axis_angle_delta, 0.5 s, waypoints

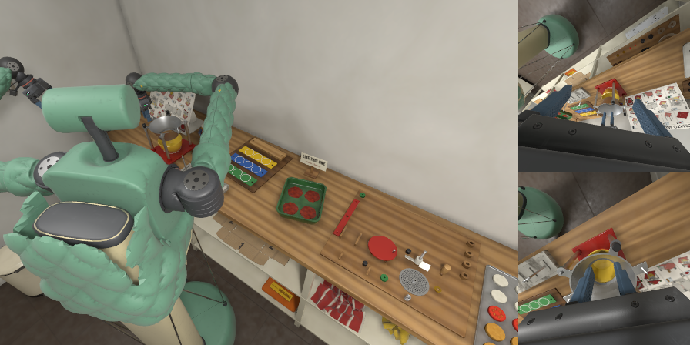R 709 317 267, 1 2 -100, 65 76 2, 36. L 518 641 423, 12 -41 -90, 96 29 0, 110. Base. Camera -454 -516 1098, 70 13 -70, 17 -99 -1

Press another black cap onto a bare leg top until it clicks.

right position: -2.1 -12.9 -0.4; rotation: -0.01 0.07 -1.00 7.9
left position: 0.1 -0.1 0.0; rotation: 0.97 0.24 -0.10 0.2
base: 0.0 0.0 0.1
